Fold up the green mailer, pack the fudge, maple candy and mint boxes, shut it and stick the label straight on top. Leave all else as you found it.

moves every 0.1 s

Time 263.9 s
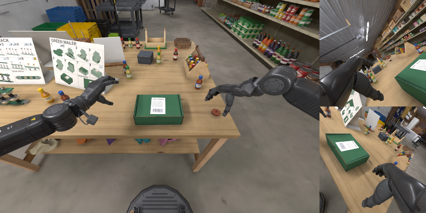C548 R564598340484598493456500590090t515494624i521599626m504599625r488600621l472598605e631560262 L442591355532570564476572434090t515506625i521401626m504401625r488401622l472400605e365567253 E500546

R505500499 L495499502501501500500
hold
L501500500500500500500
hold
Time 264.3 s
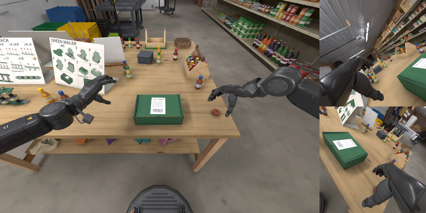C548 R565598340484599493457500590090t515494624i521599626m504599625r488600621l472598605e632560261 L441591355532569565475572435090t515506625i521401626m504401625r488401622l472400605e365567252 E500546

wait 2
L500500500
R501500500
hold
R501500500
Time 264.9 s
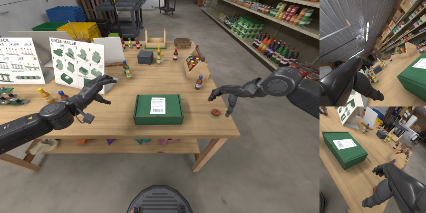C548 R565598340485599493457500590090t515494624i521599626m504599625r488600621l472598605e632560261 L441591355532569564476572435090t515506625i521401626m504401625r488401622l472400605e365567252 E500546

hold
hold
hold
hold
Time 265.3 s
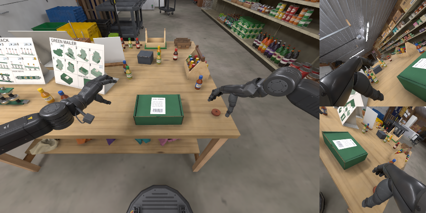C548 R566599340485599492457500590090t515494624i521599626m504599625r488600621l472598605e632560261 L441591355532569564476572435090t515506625i521401626m504401625r488401622l472400605e365567253 E500546

hold
hold
hold
hold
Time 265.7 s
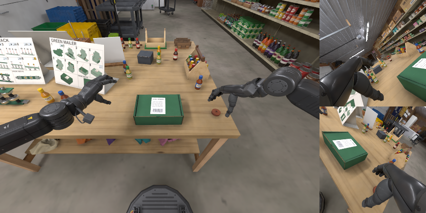C548 R566599340485599492457500590090t515494624i521599626m504599625r488600621l472598605e632560261 L441591355532569564476572435090t515506625i521401626m504401625r488401622l472400605e365567253 E500546

done
